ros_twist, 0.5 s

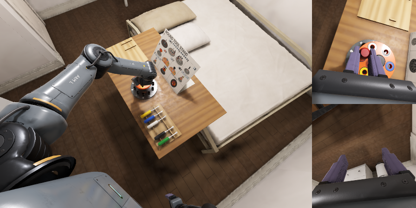R 63 -173 171, -20 15 -97, -60 -80 0, 80. L 524 463 189, 16 62 -77, 97 -25 0, 23. Base. Camera 204 34 1014, 29 22 -93, 61 -79 0

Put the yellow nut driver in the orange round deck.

right_twist: {linear: {x: 0.000, y: 0.000, z: 0.000}, angular: {x: 0.00, y: 0.00, z: 0.00}}
right_gripper: {position: 0.080}
left_twist: {linear: {x: 0.000, y: 0.000, z: 0.003}, angular: {x: -0.01, y: 0.00, z: 0.00}}
left_gripper: {position: 0.034}
cmd_vel: {linear: {x: 0.000, y: 0.000}, angular: {z: 0.000}}
